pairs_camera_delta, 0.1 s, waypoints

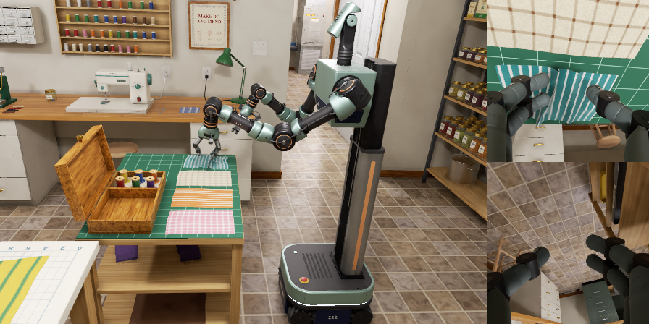R -38 -178 2060, -49 81 31, -14 28 -95, 38, tips 0 -28 146, 12 27 147, -12 27 147. L -164 -38 1690, -17 78 60, -98 -7 -19, 38, tips 0 28 146, 12 -27 147, -12 -27 147. Base. Camera 1582, 3 -92 -40

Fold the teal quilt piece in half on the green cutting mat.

R: position x=-21 y=+8 z=-28 rotation rx=+3.1 ry=-12.7 rz=-5.5 grip=-1 thumb thumb_x=+0 thumb_y=+0 thumb_z=-1 index index_x=+0 index_y=+1 index_z=+0 middle middle_x=+0 middle_y=+0 middle_z=+0 | L: position x=-1 y=+4 z=+8 rotation rx=-0.9 ry=+0.4 rz=-1.0 grip=+1 thumb thumb_x=+0 thumb_y=+0 thumb_z=+0 index index_x=+0 index_y=+0 index_z=+0 middle middle_x=+0 middle_y=+0 middle_z=+0 | base forward=+0 left=+1 turn_left=+0.0
